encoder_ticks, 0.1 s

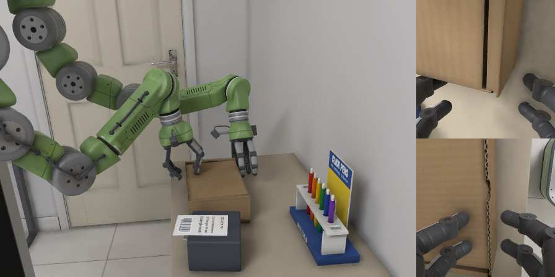R joints -37 6 25 95 107 154 -31, 458 46 83, 21 0 -98, -98 1 -21, 33, tips 18 -25 147, 18 25 147, -18 25 147, -18 -24 146. L joints -1 27 26 48 163 119 54, 634 93 44, 5 -39 -92, 0 92 -39, 79, tips 19 48 147, 18 -48 147, -18 -47 147, -18 47 147. Torso joints 690. Base. Camera 445 -903 535, 8 93 -35, 99 -9 -4
1627,2112,2333,3124,3265,3797,1693,33,18,-25,147,18,25,147,-18,25,147,-18,-24,146,2039,2357,2340,2595,3898,3404,2666,79,19,48,147,18,-48,147,-18,-47,147,-18,47,147,690,0,0,2048

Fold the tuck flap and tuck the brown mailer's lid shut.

1624,2089,2383,3108,3234,3827,1665,33,18,-25,147,18,25,147,-18,25,147,-18,-22,146,2041,2372,2325,2610,3886,3426,2657,79,19,47,147,18,-47,147,-18,-48,147,-18,48,147,692,0,0,2048
